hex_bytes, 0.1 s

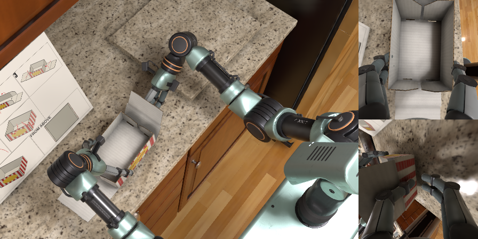R -14 1450 776, -43 69 -58, 41 72 56, 12, tips 0 -15 145, 12 14 146, -12 15 147. L -118 1450 626, 36 80 49, 81 0 -59, 120, tips 0 76 144, 12 -60 147, -12 -61 149. Base. Camera 2425, 5 89 46, 100 -6 0

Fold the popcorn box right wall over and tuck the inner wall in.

80E76E7F6800800800E578008008008008008008008008008187FD80F8008008002B98008008008007F380B8007F3804800800800
